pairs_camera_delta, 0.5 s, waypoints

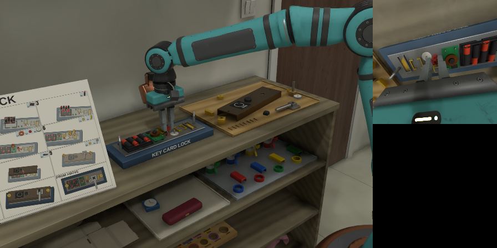R -60 6 1209, 4 90 43, -81 29 -51, 15. Base. Camera 592, -4 -90 -43

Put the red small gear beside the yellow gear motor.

position x=+0 y=+7 z=+4 grip=-8 | base forward=+0 left=+0 turn_left=+0.0
